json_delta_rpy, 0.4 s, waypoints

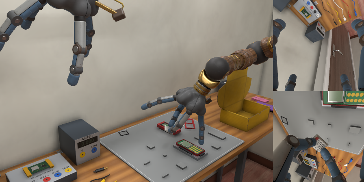R 585 -45 140, 48 19 -86, -42 91 -4, 22, tips 0 -21 179, 134 0 167, 0 20 179, -134 0 166. L 705 408 502, 47 14 -87, -87 19 -45, 195, tips 0 110 179, 110 0 179, 0 -110 179, -110 0 179. Camera 229 787 606, 50 -80 -34, -85 -53 1

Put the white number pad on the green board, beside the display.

{"right": {"position": {"x": -68.6, "y": -56.3, "z": -34.2}, "rotation": {"roll": -16.0, "pitch": 11.3, "yaw": 29.7}, "grip": 0.03, "thumb": {"thumb_x": 0.0, "thumb_y": 2.7, "thumb_z": -1.5}, "index": {"index_x": -0.1, "index_y": 0.0, "index_z": 0.0}, "middle": {"middle_x": 0.0, "middle_y": -3.7, "middle_z": -1.9}}, "left": {"position": {"x": -0.9, "y": -0.5, "z": 0.6}, "rotation": {"roll": -0.1, "pitch": 0.3, "yaw": 0.2}}}
